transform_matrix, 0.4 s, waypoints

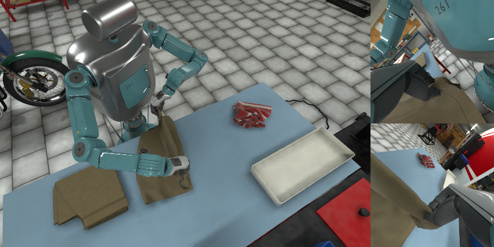R 610 -261 169, 0 0 -100, 50 87 0, 2, tips 16 32 124, 21 50 125, 4 49 126. L 310 -36 133, -4 -8 -100, 39 92 -9, 0, tips 15 -34 125, 22 -48 125, 4 -49 124. Base. Camera 830 -514 956, -35 48 -81, 83 56 -2
right matrix: -0.866 0.501 0.000 0.610 0.501 0.866 -0.001 -0.261 0.000 -0.001 -1.000 0.169; gripper: 0.002; thumb: 0.016 0.032 0.124; index: 0.021 0.050 0.125; middle: 0.004 0.049 0.126
left matrix: -0.921 0.386 -0.041 0.310 0.388 0.918 -0.075 -0.036 0.009 -0.085 -0.996 0.133; gripper: 0.000; thumb: 0.015 -0.034 0.125; index: 0.022 -0.048 0.125; middle: 0.004 -0.049 0.124
base: 0.000 0.000 0.000

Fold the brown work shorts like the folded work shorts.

right matrix: -0.864 0.504 0.000 0.614 0.504 0.864 -0.001 -0.256 0.000 -0.001 -1.000 0.164; gripper: 0.000; thumb: 0.019 0.061 0.112; index: 0.019 0.030 0.116; middle: 0.005 0.038 0.120
left matrix: -0.922 0.386 -0.041 0.309 0.388 0.919 -0.075 -0.037 0.009 -0.085 -0.996 0.132; thumb: 0.019 -0.065 0.111; index: 0.018 -0.029 0.115; middle: 0.005 -0.042 0.120
